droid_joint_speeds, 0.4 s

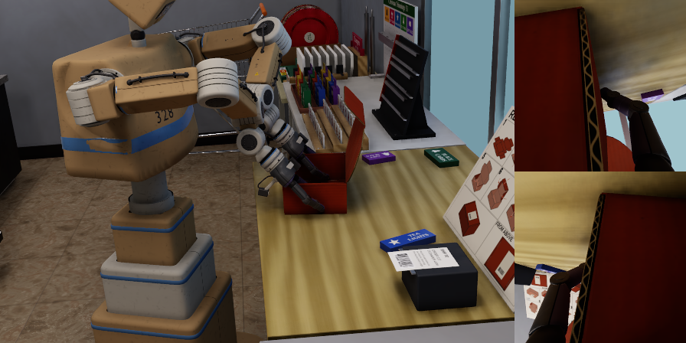R joints 102 -3 -123 98 -64 -39 93, 500 -79 24, 70 1 -71, -12 99 -10, 5, tips 0 -8 145, 0 13 144. L joints 106 -4 -129 107 -74 -34 119, 472 155 23, 66 17 -73, -12 99 12, 5, tips 0 7 146, 0 -15 146. Torso joints 426. Base. Camera 807 -1561 669, -28 90 -34, 96 27 -7

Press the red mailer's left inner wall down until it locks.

[-0.06, -0.02, -0.09, 0.04, 0.04, -0.22, 0.06, 1.00, 0.000, 0.000, 0.000, 0.000, 0.002, 0.002, -0.07, -0.12, -0.13, 0.00, -0.06, -0.16, 0.20, 1.00, 0.000, 0.000, 0.000, 0.000, 0.000, 0.000, 0.000, 0.000, 0.000, 0.000]
